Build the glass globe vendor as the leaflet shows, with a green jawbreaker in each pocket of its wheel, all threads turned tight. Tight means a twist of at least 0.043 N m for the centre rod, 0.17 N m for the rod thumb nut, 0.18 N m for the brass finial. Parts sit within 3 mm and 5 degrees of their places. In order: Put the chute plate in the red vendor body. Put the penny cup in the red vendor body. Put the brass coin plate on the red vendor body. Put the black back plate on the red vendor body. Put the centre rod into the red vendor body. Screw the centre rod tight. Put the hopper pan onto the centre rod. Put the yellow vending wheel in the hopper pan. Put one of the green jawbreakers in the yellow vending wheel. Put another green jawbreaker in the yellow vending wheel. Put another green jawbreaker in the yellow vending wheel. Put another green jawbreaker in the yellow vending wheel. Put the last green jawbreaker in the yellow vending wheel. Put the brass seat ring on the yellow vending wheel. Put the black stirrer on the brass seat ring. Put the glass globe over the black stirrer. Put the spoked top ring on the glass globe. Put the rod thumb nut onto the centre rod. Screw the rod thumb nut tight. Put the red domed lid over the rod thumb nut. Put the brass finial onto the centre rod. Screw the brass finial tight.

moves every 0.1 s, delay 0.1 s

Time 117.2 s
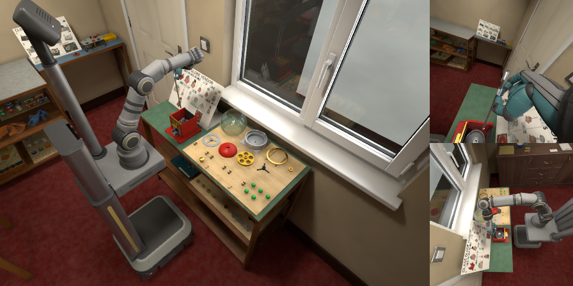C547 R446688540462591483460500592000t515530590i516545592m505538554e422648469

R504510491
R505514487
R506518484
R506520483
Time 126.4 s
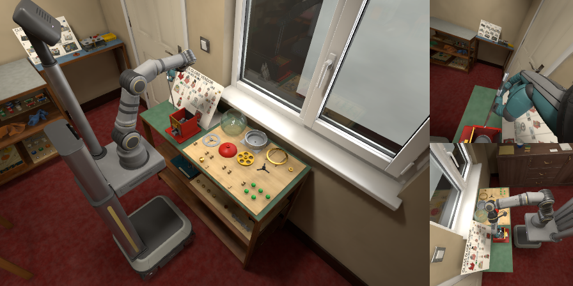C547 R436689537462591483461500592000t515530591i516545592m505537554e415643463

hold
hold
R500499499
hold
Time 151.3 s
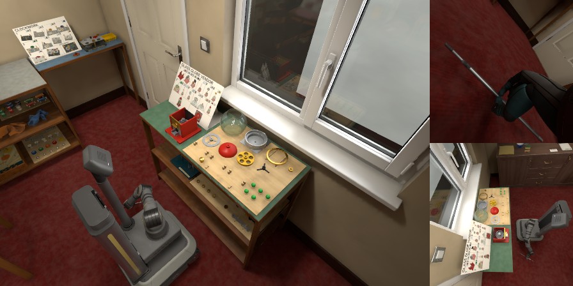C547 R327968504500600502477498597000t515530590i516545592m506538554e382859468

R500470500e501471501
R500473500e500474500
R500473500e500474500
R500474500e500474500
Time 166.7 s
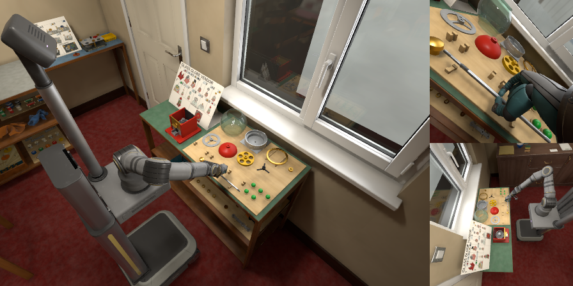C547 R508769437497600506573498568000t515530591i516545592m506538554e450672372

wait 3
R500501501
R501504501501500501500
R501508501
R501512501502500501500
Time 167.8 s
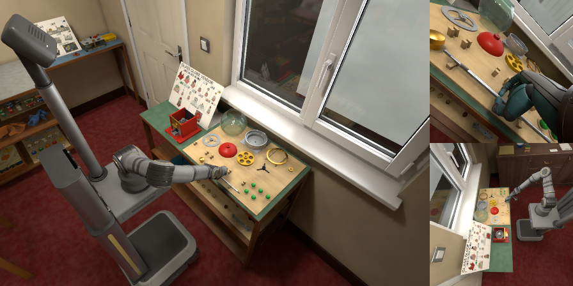C547 R508775437495600508572498569000t515530591i516545592m506538554e453676372

R500507500e501512494
R500504500t500503499e500510494
Rt500501500i500499500e500507495
Rt500499500i500501500
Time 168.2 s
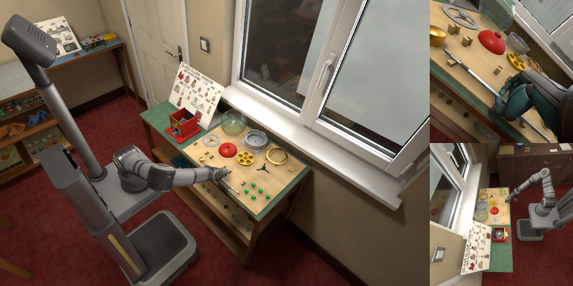C547 R508776437495599509572498569000t515530590i516545592m506538554e453679370

Rt500498500i500502500
Rt500497500i500502500
Rt500497500i499503500
Rt500494500i499507500m500500501
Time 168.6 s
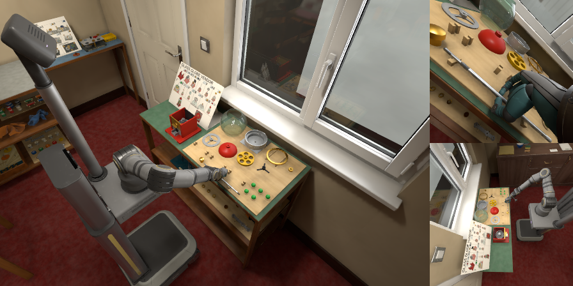C547 R508777437494599509573498569003t515527590i515548592m506538554e453680370

Rt500496500i499507500m500499504
Rt500498500m500499506
Rm500499506
hold
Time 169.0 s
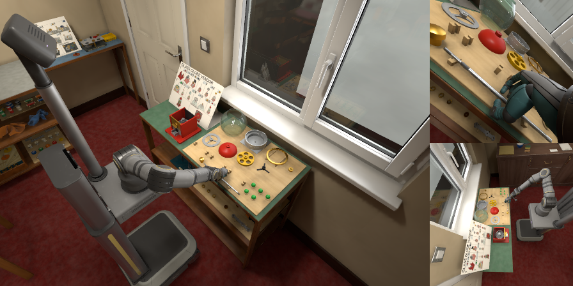C547 R508777437494599509573498569009t515524590i514555592m506536560e453680370

Rm500500503
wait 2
R501496501
R501489501
R500473501
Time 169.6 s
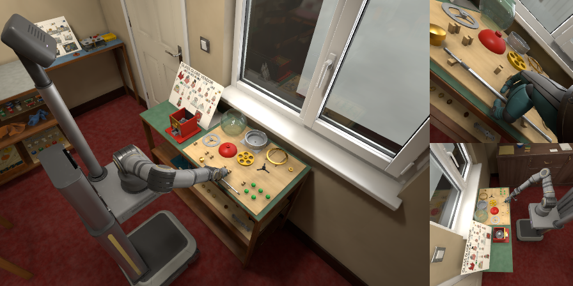C547 R508776437494599509573498569009t515524590i514555592m506536562e453679370

R500457500i500499500
R500441500e472491480
R500433500e470496477
R499439501e475498482
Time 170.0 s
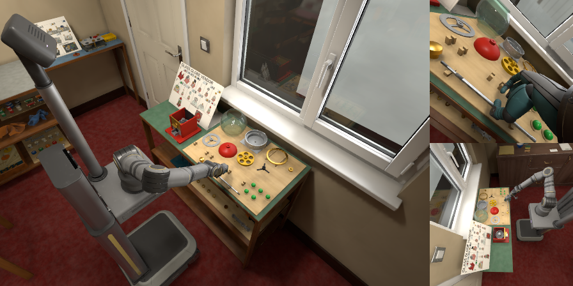C547 R508763437495599509573498569009t515524590i515554592m506536562e445676365

R499452500e482499488
R500471500e490500493
hold
R501494501
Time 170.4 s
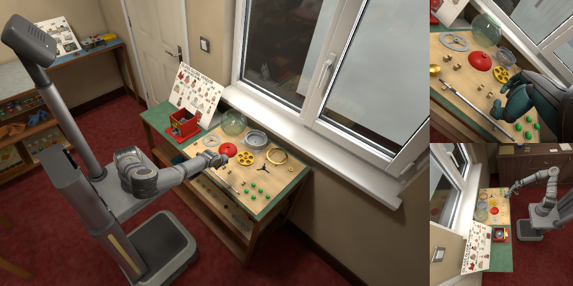C547 R508748437495599509573498569009t515524590i515554592m506536562e441676361

hold
hold
hold
hold
hold
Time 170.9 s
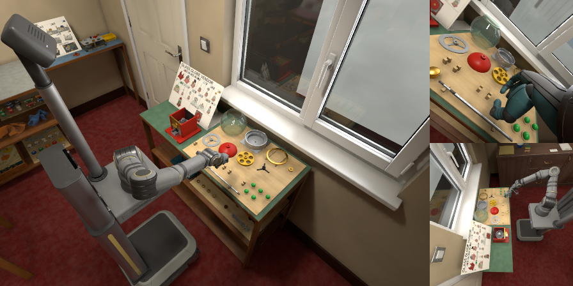C547 R508747437494599509573498569009t515524590i515554592m506536562e441676361

hold
R501501501
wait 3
B500499500
B500493500
B500481500
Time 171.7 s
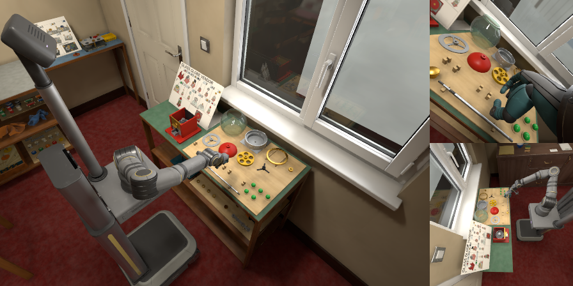C547 R509747437495599509573498569009t515524590i515554592m506536562e442676361

B500468500
B500456499
B500447499
B501441499
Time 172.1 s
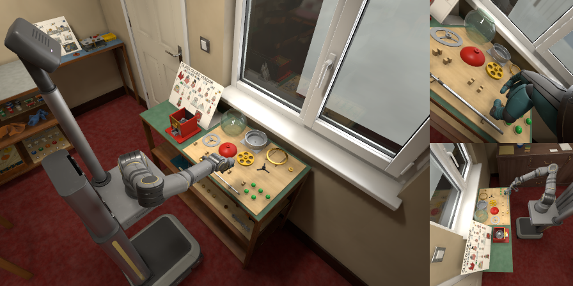C547 R521748423495599509573498569009t515524590i515554592m506536562e454676348

B501438499
B500438500
B500441500
B500448499
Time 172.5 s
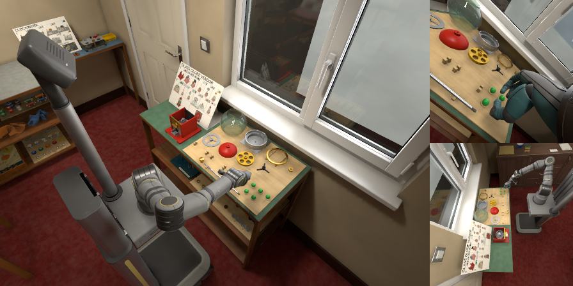C547 R537748406494599509573498569009t515524590i515554592m506536562e472676328

B501458499
B501469500
B500482500
hold
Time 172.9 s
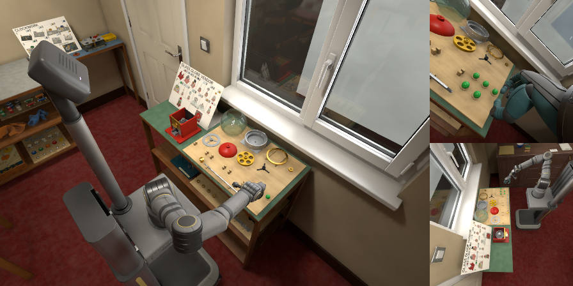C547 R549748393494599509573498568009t515524590i515554592m506536562e481676318

hold
hold
hold
hold
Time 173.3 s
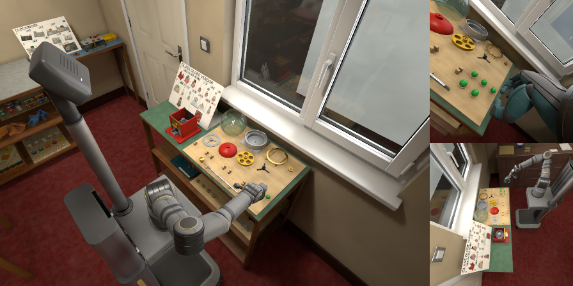C547 R549748393494599509573498568009t515524590i515554592m506536562e481676318

hold
hold
R501500502
R501502504
R502504509499500499500
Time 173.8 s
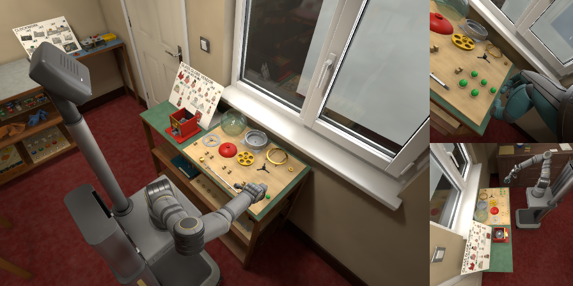C547 R549748393494599509573498568009t515524590i515554592m506536562e482676318

R503506514499500498500e510495510
R503507521498500497500e515493516
R503508528499500496500e518492520
R501509535499499496500e521490526
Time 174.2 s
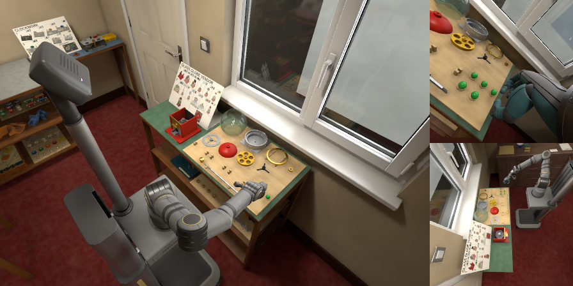C547 R550749398496600507573497568009t515524590i515554592m506536562e486674322

R499510543500497495500
R495509550501495494500e524487537
R490508558503492494500e523485543
R481507564505489495500e521483549
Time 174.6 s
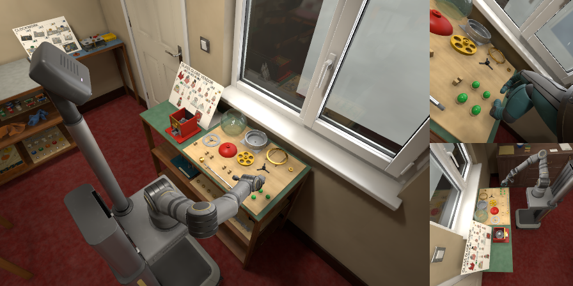C547 R550753411502600507570494571009t515524590i515554592m506536562e493670333

R472507569506486498500e518482555
R460506570506482501500e513481558
R448506569505479504500e507481561
R437507564502476507500e500480563
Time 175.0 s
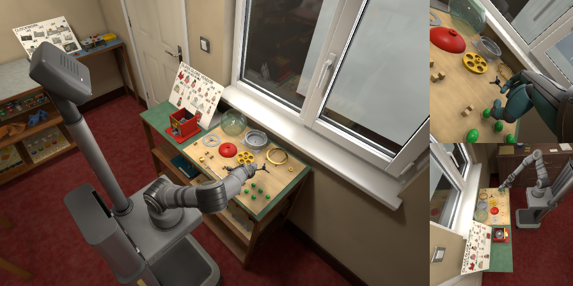C547 R541755433502599514558487581009t515524590i515554592m506536562e498664351

R428508556498475510500e493480564
R422509544493474512500e485479563
R421509530486476512500e478479560
R424508516480478511500e471479556
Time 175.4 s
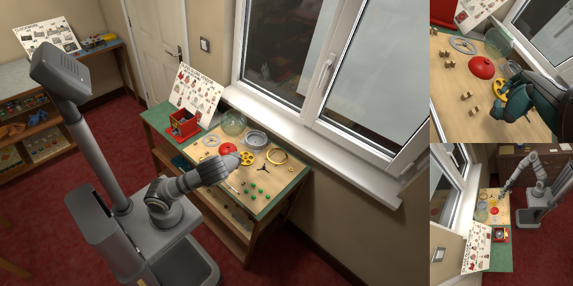C547 R518758451489599510534494594009t515524590i515554592m506536562e495658371

R433507503474482507500e464479551
R444504492470487502500e459480545
R457499486468493496500e456481538
R468495483469500491500e455483530
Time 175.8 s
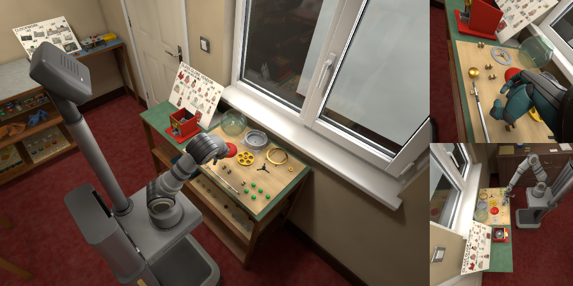C547 R496760451482596480515522596009t515524590i515554592m506536562e484651386

R478490483472506486500e456485524
R487486485477511481500e457487517
R494481490483514477500
R499476495489515474500
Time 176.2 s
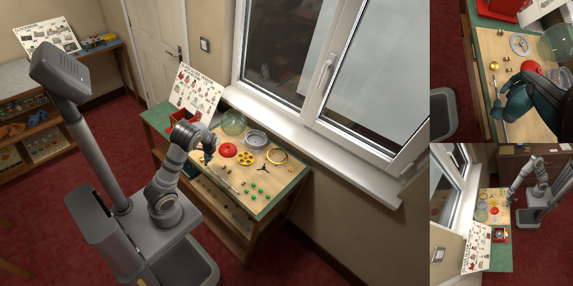C547 R489757445493588453525547585009t515524590i515554592m506536562e470647393

R503472500495516473500
R505469505500516473500
R506467509505515473500
R506467512509513475500
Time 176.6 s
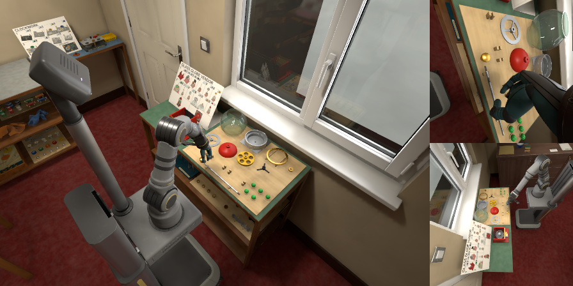C547 R490749445510584447552541575009t515524590i515554592m506536562e460644393

R505467514511511477500e478494493
R503469514513509480500e481495493
R502472513513507483500e484496493
R501475511512506486500
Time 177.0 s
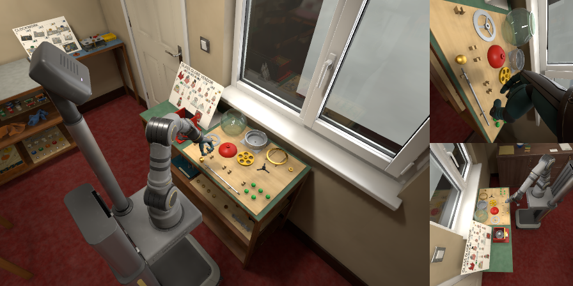C547 R492737450526586456569515571009t515524590i515554592m506536562e454642390

R501480509510504489500
R501485507507503492500
hold
R501496502
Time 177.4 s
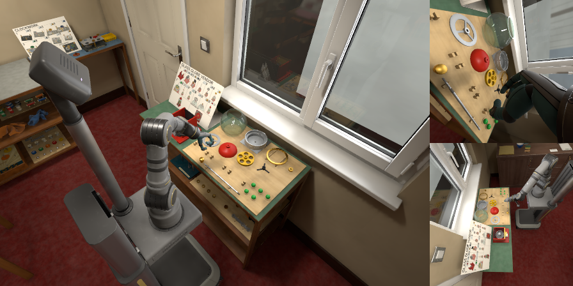C547 R492732453533587463573502569009t515524590i515554592m506536562e452641389

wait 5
R501500499
hold
hold
R501507499
R501516499
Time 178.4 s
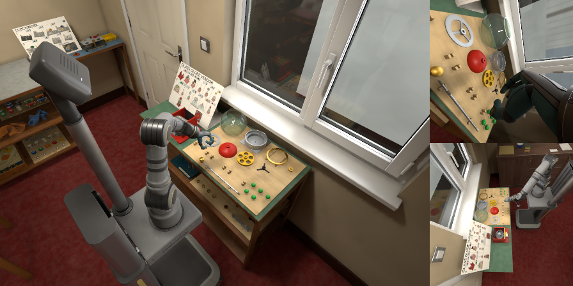C547 R492732453534587463573500568009t515524590i515554592m506536562e452642389

R501533499501500500500
R501548500
R501561500
R501567499
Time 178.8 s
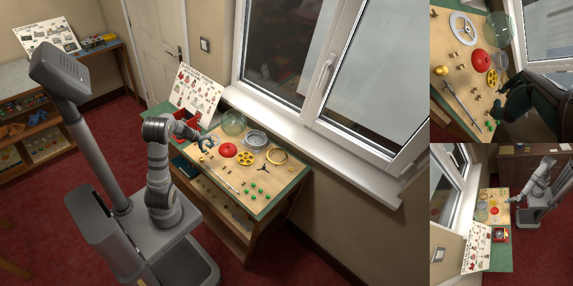C547 R492743453534587464573500568009t515524590i515554592m506536562e453645398

R502566498
R503561496e497531542
R504547496
R503532496
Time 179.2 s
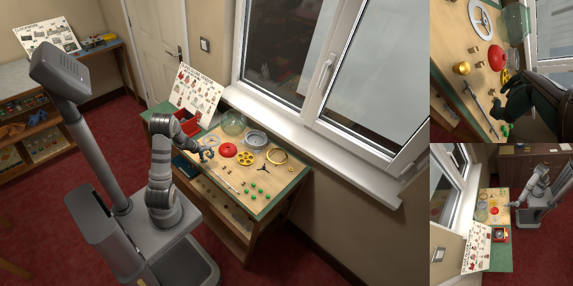C547 R493765452534587464573500568009t515524590i515554592m506536562e453655411

R503517497
hold
hold
R501500499
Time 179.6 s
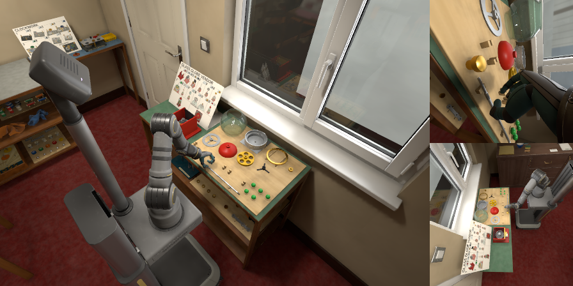C547 R493769452534587464573500568009t515524590i515554592m506536562e453657414

hold
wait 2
R502502499
R503506497
R505512495
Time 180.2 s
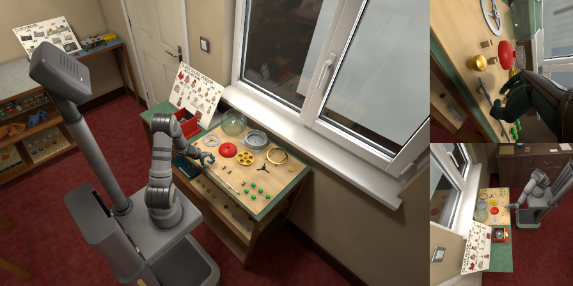C547 R494770451534587464573500568009t515524590i515554592m506536562e453658414

R507516493
R507517493
R507515493
R505511495
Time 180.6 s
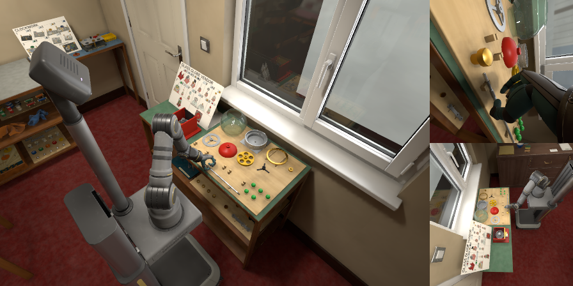C547 R495774450534587464573500568009t515524590i515554592m506536562e453661417

Rt500503500i501497500
Rt500505500i501495500
Ri501495500
Ri500495500
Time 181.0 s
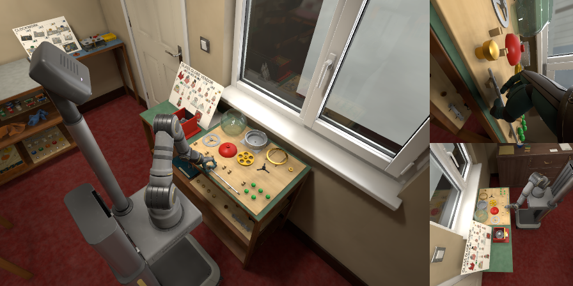C547 R496777449534587464573500568003t515528590i515550592m506536562e453662418

Ri500495500
Rt500501500i501495500
Rt499498500i500499499
Rt500501499i500498498m500500499
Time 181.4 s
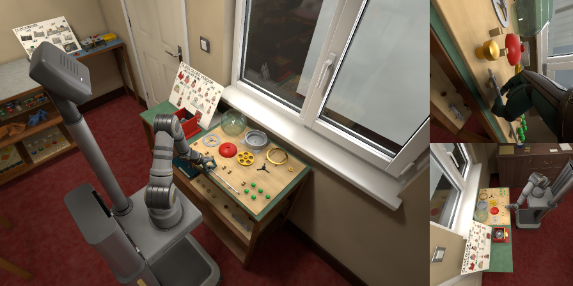C547 R496777449534587464573500568000t515528591i516546593m506536562e453662418

Rt500503498i500497497m500500497
R501497499500500501500i501497498
R501494499501500502500t501504499i501497499m500500497
R502485498504500504500m500500497
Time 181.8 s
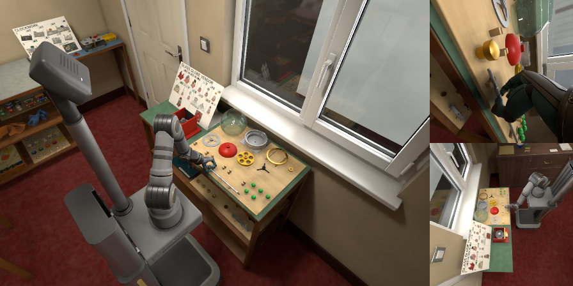C547 R496776449534587464573500568000t515529590i516546591m506536560e454661417

R504476497507501506500
R511463498511504509500i500496499m500500497
R520454499513508511500i500496498
R532449502515515512500
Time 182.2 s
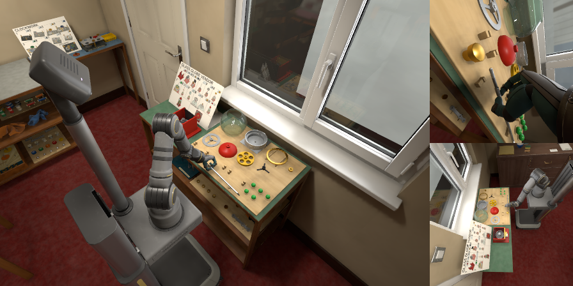C547 R498768449527592471574500567000t515529590i516545592m506536556e456653408

R543449504516522512500t500504498m500501498
R551451504517527510500
R556455501517531509500
R557458494517532507500
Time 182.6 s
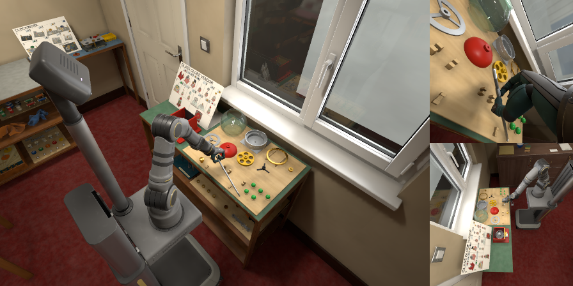C547 R510753450510598483588499547000t515529590i516545592m506537554e460646398

R556461487517533506500
R551463479518533504500
R547465472518533502500
R540468465518534500500
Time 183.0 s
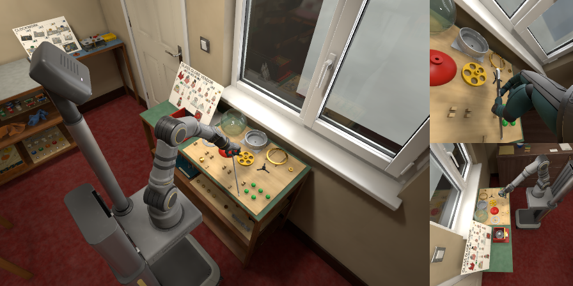C547 R527741446500600501599499513000t515529590i516545592m506537554e463644391

R534471460518534499500
R525475455518534497500
R518477453517533496500
R509481451516533494500
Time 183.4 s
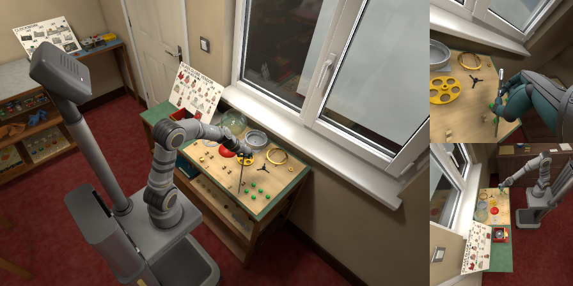C547 R537732434506598520597499476000t515529590i516545592m506537554e461641384

R501483453515533493500
R496480459513534493500
R494475467510535493500
R496466479506536495500
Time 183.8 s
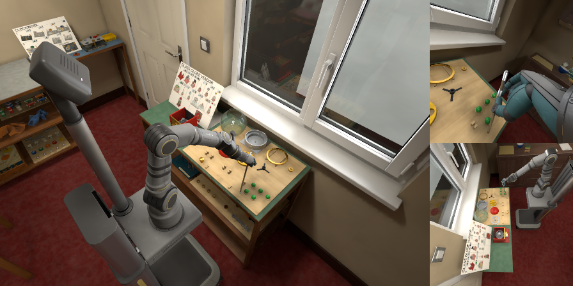C547 R538725420522592531582499442000t515529590i516545592m506537554e456639375

R497457489503535497500
R498447497501528499500
R498440500500521500500
R499434501
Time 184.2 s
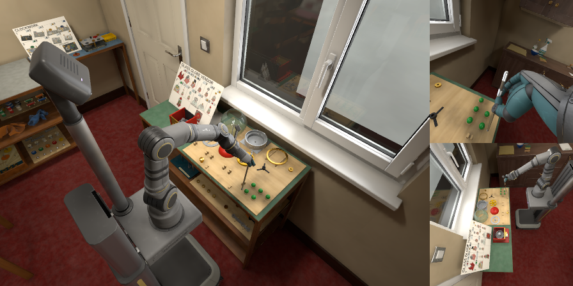C547 R538712416536590524556500417000t515529590i516545592m506537554e454638373

R499432501
R499442501
R500456500
R501473500
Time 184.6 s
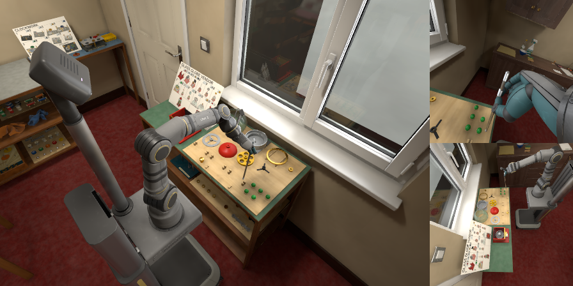C547 R538692416538590521550500413000t515529590i516545592m506537554e453638370

hold
hold
hold
hold
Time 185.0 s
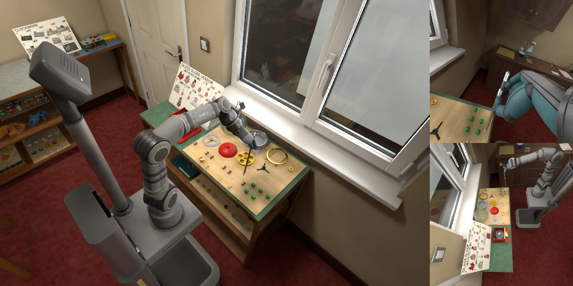C547 R538687416537590521550500413000t515529590i516545592m506537554e452638370

hold
B500502500
B502509500
B503520500
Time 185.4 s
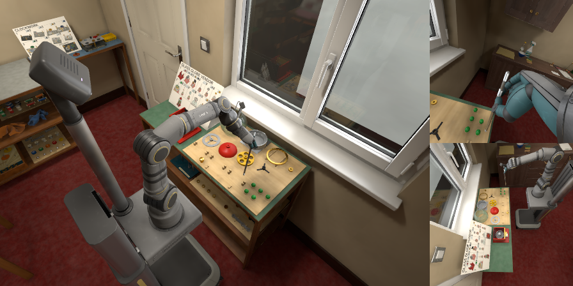C547 R538687416537590521550500414000t515529590i516545592m506537554e452638371

R499500503 B505531501
B506540501
B508548501
B509555501
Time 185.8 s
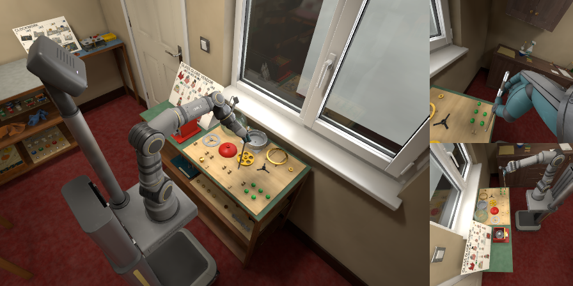C547 R529687429537590521550500414000t515529590i516545592m506537554e442638385

B510560501
B510564500
B511566500
B511567501
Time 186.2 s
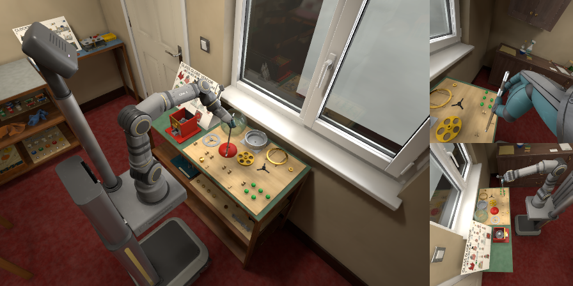C547 R512687455537590521551500414000t515529590i516545592m506537554e427638408

B510566501
B510562501
B509557501
B508551501
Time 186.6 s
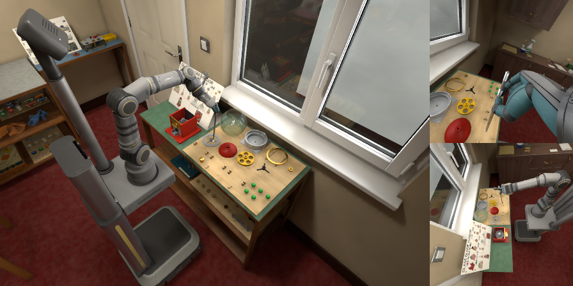C547 R498687476537590521551499414000t515529590i516545592m506537554e412638431

B507544501
B506535501
B504525500
B502514500
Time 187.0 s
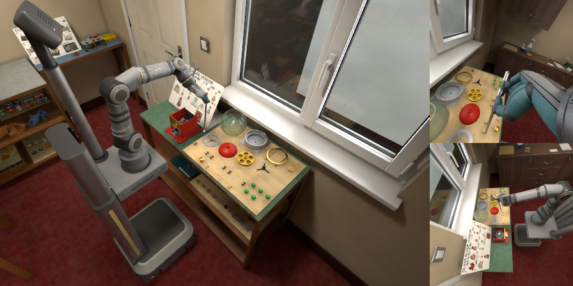C547 R488687491537590521551499414000t515529590i516545592m506537554e403638444

hold
hold
Rt502504498i501497499
hold
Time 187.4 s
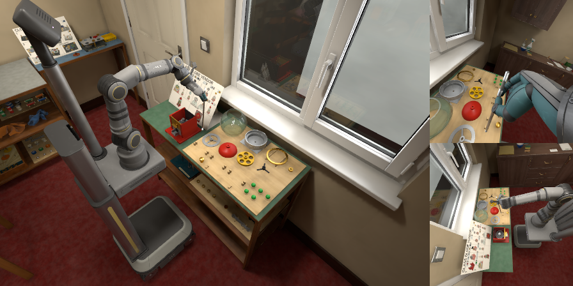C547 R487687492537590522551500414000t515529590i516545592m506537554e402638445

hold
hold
R504500505500497500500
R507500512500492500500
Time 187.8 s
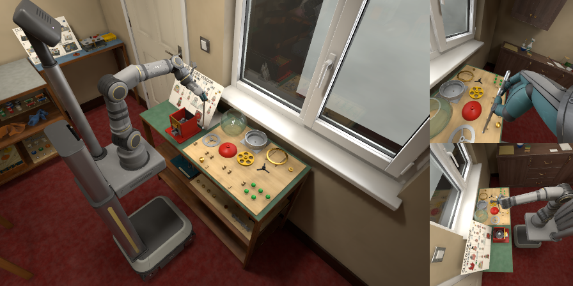C547 R487687492537590522551500414000t516529590i516545592m506537554e402638445

R510500524500485500500
R513500533500478500500
R512501539500473500500
R509501540500470500500
